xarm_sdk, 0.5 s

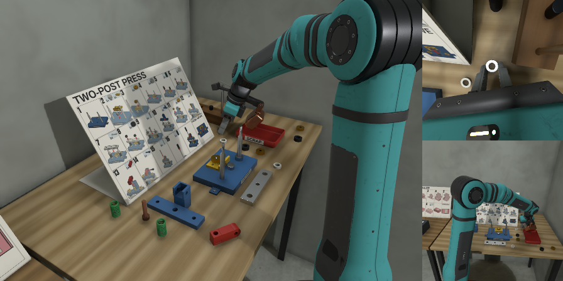R 433 -558 16, 34 0 -94, 0 -100 0, 24. Camera 245 383 530, 20 -84 -51, -97 -24 1
arm.set_servo_cartesian([433.2, -557.8, 15.9, 179.9, -20.0, 0.2])
arm.set_gripper_position(184)

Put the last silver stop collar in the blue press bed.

arm.set_servo_cartesian([433.6, -557.9, 55.6, 179.8, -20.0, 0.2])
arm.set_gripper_position(6)
